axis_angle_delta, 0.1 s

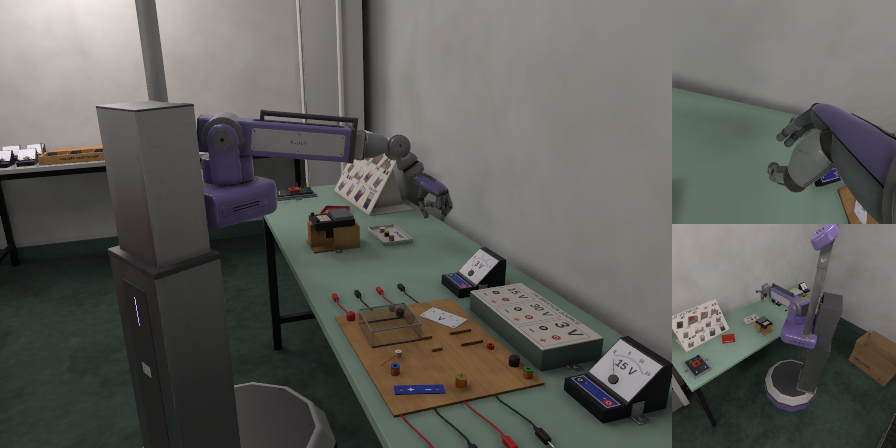R 498 -390 131, 1 1 -100, 45 -89 -1, 33, tips 15 23 122, 24 71 123, 7 72 123, -9 31 78, -18 32 70. Base. Camera -777 -1274 606, 67 68 -31, 71 -71 -4

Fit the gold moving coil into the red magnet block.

position: -4.9 -5.0 -0.1; rotation: -0.10 0.05 -0.99 6.5; gripper: 3.4; thumb: 0.0 0.0 0.0; index: 0.0 0.0 0.0; middle: 0.0 0.0 0.0; ring: 0.0 0.0 -0.1; little: 0.1 0.1 0.0
base: 0.0 0.0 0.0
